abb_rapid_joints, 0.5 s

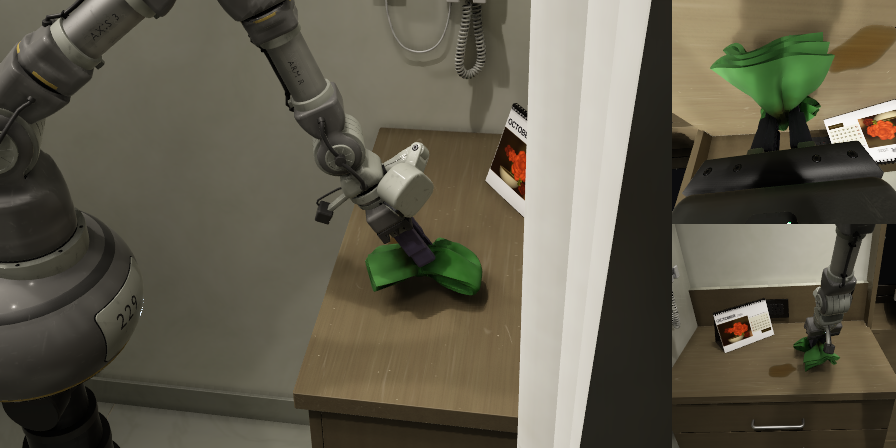R joints -19 46 -3 113 3 -9 1, 567 158 921, 50 12 -86, -24 97 0, 18. Torso joints 199. Camera 731 -1055 1836, -19 80 -58, 98 20 -5
MoveAbsJ [-19.2,45.9,-2.5,112.6,3.1,-9.2,1.0], vmax, fine, tool0;
g_MoveTo 18.2;
Set_torso [199.2];

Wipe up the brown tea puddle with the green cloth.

MoveAbsJ [-20.6,45.6,-2.0,113.8,3.0,-9.7,0.8], vmax, fine, tool0;
g_MoveTo 9.8;
